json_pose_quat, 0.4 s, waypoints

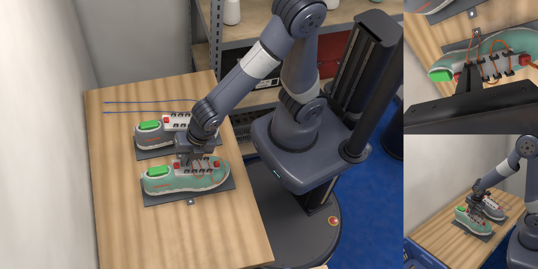R 430 -39 129, 28 -8 -96, -92 27 -29, 4. Base. Camera 706 562 1239, -27 -49 -83, -88 48 0
{"arm": {"position": [0.430, -0.039, 0.129], "rotation": [0.090, -0.593, 0.791, -0.118], "gripper": 0.004}, "base": [0.000, 0.000, 0.000]}

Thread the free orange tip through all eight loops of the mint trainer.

{"arm": {"position": [0.434, -0.025, 0.129], "rotation": [0.090, -0.593, 0.792, -0.118], "gripper": 0.000}}
